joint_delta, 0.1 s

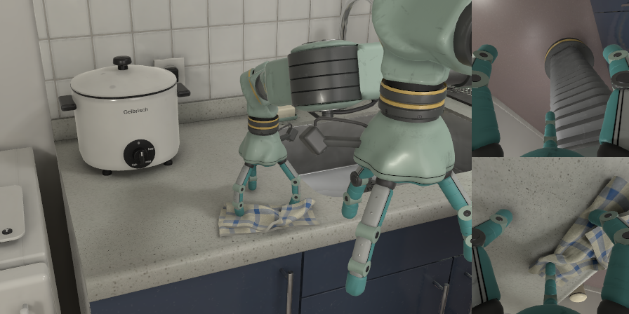R joints 91 1 109 102 69 84 -32, 380 -514 866, 0 0 -100, 10 100 0, 112, tips 0 -64 147, 55 32 147, -55 32 147. L joints 107 10 -92 95 -109 110 -41, 452 -22 1075, 0 0 -100, 0 -100 0, 142, tips 0 82 147, 71 -41 147, -71 -41 147. Torso joints 374. Camera 784 371 1398, -33 -85 -41, -93 37 0

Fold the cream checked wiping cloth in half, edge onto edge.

R493515495473498501510530t500490500i516509497m484509497
